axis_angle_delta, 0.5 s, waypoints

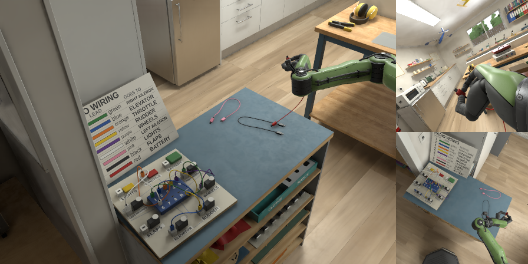R 368 -694 1173, 40 -84 -37, -85 -49 21, 2, tips 18 34 106, 18 58 107, 6 44 63, -10 43 57. Base. Camera 746 581 1941, 0 -75 -66, -100 4 -4

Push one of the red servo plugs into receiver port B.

position: 4.3 3.8 13.8; rotation: -0.35 -0.75 0.56 16.5; gripper: 0.0; thumb: 0.0 0.3 -0.1; index: 0.1 -0.4 -0.2; middle: 0.0 0.0 0.0; ring: 0.0 0.0 0.0
base: 0.0 0.0 0.0
